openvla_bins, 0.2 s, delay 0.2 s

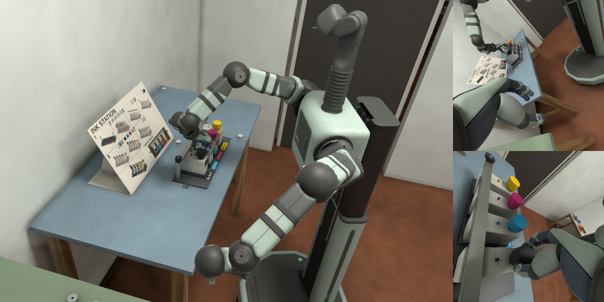R -101 2 1536, -7 80 59, 86 -25 45, 31, tips 13 16 104, 20 60 106, 6 61 105, -8 36 47. L -41 319 1003, -7 80 59, 8 60 -80, 39, tips 13 -14 105, 20 -65 105, 5 -65 105, -8 -34 56. Base. Camera 1864, 7 -80 -59

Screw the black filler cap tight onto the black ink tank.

128 128 128 125 151 145 105 128 124 128 128 131 128 128 131 128 128 128 128 128 128 128 128 128 128 121 128 128 128 128 128 128 128 128 128 128 128 128 128 128 128
